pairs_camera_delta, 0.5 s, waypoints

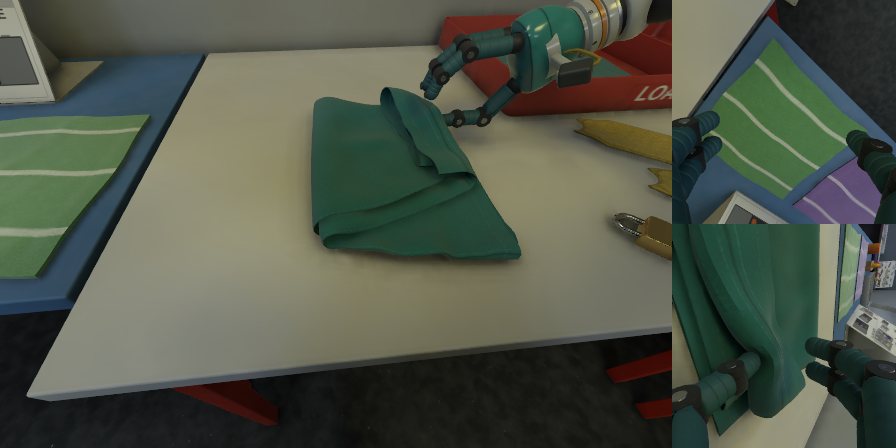R 140 -163 366, -85 35 40, -53 -52 -67, 37, tips 0 -29 146, 12 25 147, -12 26 147. L -376 -133 125, 1 64 76, -71 54 -45, 105, tips 0 62 146, 12 -61 147, -12 -61 147. Base. Head -16 50. Camera 1038, 0 -64 -77

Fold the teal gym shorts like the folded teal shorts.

R: position x=-3 y=-2 z=-3 grip=+13 thumb thumb_x=+0 thumb_y=-6 thumb_z=+0 index index_x=+0 index_y=+8 index_z=+0 middle middle_x=+0 middle_y=+8 middle_z=+0 | L: position x=+0 y=+0 z=+0 grip=-1 thumb thumb_x=+0 thumb_y=+0 thumb_z=+0 index index_x=+0 index_y=+1 index_z=+0 middle middle_x=+0 middle_y=+0 middle_z=+0 | head pan=+0.1 tilt=-0.1
